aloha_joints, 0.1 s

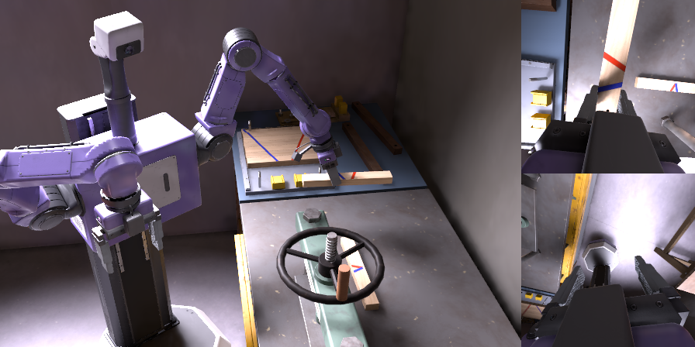R joints 152 31 55 83 3 -127 84, 470 -186 460, 0 0 -100, 0 -100 0, 94. L joints 170 10 -64 132 31 -19 -26, 245 582 178, 19 28 -94, 83 -55 1, 37. Torso joints 644. Base. Camera 1263 -466 1197, -66 49 -57, 60 80 -1
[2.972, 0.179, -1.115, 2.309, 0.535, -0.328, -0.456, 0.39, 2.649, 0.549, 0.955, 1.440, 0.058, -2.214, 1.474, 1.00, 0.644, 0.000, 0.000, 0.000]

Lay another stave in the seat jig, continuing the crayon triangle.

[2.973, 0.140, -1.318, 2.379, 0.867, -0.397, -0.894, 0.28, 2.650, 0.551, 0.955, 1.444, 0.056, -2.212, 1.474, 1.00, 0.645, 0.000, 0.000, 0.000]
